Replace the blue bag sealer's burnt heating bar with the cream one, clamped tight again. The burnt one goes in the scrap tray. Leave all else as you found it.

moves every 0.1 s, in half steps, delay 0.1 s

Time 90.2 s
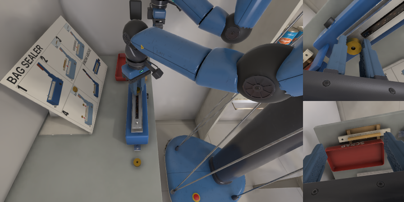C549 R512582419499600500505500400094e575549376 L492606355499600504430502428024e550536298

L500498500502402494500
L500498500502402494500
L500498500504408493514
L500500500504442495508
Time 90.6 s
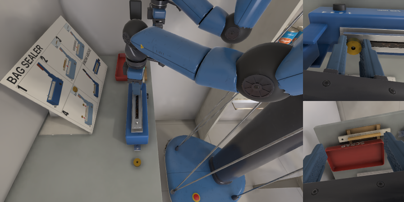C549 R512582419499600500505500400094e575549376 L492606355499600504497504400024e550536298

hold
hold
L501498498501508498500
L500498500500542503500
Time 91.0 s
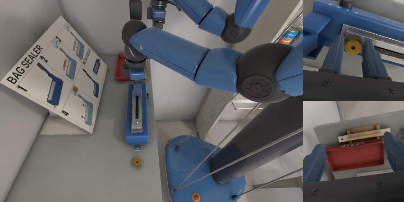C549 R512582418499600500505500400094e575549376 L492606355500600505512505401032e550536298

L500500500500578506500
L502502501499596504500
L500500500499598504500
L500498500500598506500
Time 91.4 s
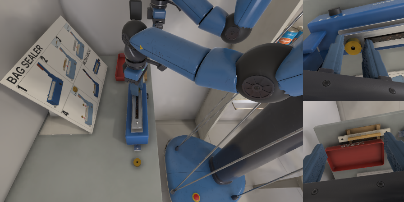C549 R512582418499600500505500400094e575549376 L492606355500600505456504410032e550536298

L501500498500598506500
L500500500499598504500
L500500500499598504500
L500500500500598506500
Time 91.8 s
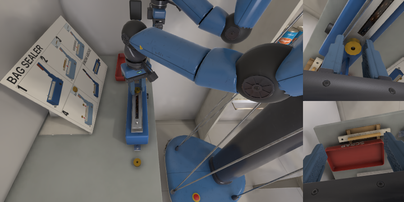C549 R512582418499600500505500400094e575549376 L492606355500600505404501473032e550536298

L500500500500598506500
L500498500500598506500
L501498498500598506500
L501500498499600504500
